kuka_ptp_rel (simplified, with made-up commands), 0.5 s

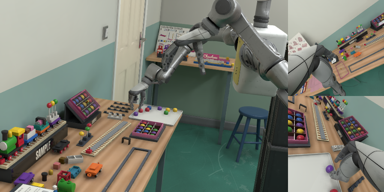R joints 59 70 -103 96 53 -6 28, 615 -371 52, 0 1 -100, 78 63 1, 18, tips 15 27 134, 16 75 136, 7 47 80, -11 43 71. L joints -27 77 71 133 96 -96 26, 350 540 506, 0 0 -100, -100 0 0, 104, tips 9 10 133, 25 -112 135, 6 -113 135, -11 -113 131. Torso joints 834. Base. Camera 324 1904 802, 11 -95 -28, -99 -13 8

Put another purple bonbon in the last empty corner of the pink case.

R: PTP_REL {A1 -3.28, A2 -2.37, A3 2.02, A4 -2.88, A5 -1.51, A6 -0.09, A7 -0.07}
R: GRIP(17.9)
